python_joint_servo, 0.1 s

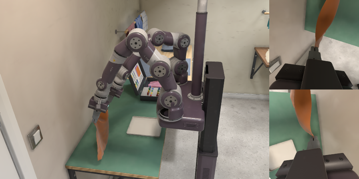R joints -34 -5 67 76 -33 17 -31, 457 37 294, 47 13 -87, 88 5 48, 2. L joints 7 18 7 122 -18 14 -76, 450 254 318, 31 11 -94, -95 -4 -32, 2. Torso joints 888. Base. Camera -45 1204 1040, 24 -85 -47, -97 -24 -6
right.servo_j([-0.596, -0.085, 1.162, 1.320, -0.568, 0.303, -0.549])
right.gripper.move(0.002)
left.servo_j([0.124, 0.319, 0.127, 2.137, -0.319, 0.239, -1.333])
left.gripper.move(0.002)
torso.move(0.888)
base.move(0.000, 0.000, 0.000)

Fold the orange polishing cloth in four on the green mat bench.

right.servo_j([-0.627, 0.051, 0.997, 1.297, -0.458, 0.524, -0.617])
right.gripper.move(0.001)
left.servo_j([0.146, 0.308, 0.163, 2.136, -0.298, 0.221, -1.382])
left.gripper.move(0.005)
